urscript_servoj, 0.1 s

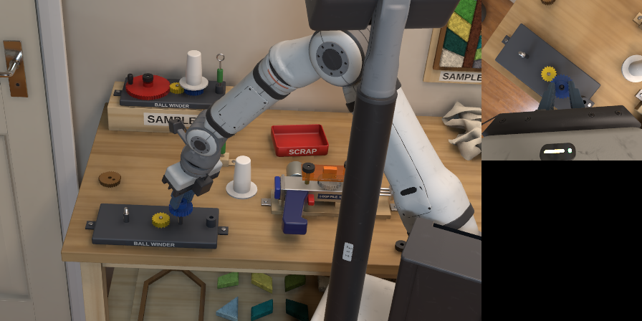R joints -77 32 108 -15 18 26, 206 572 85, 16 33 -93, 91 -43 0, 24. Torso joints 488. Camera -975 -23 1111, 76 30 -57, 39 -92 4
servoj([-1.3515, 0.5668, 1.8923, -0.2595, 0.3220, 0.4511])
rq_move(199)
set_torso([0.488])

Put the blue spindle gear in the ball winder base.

servoj([-1.3502, 0.6065, 1.9018, -0.3009, 0.2755, 0.4930])
rq_move(252)
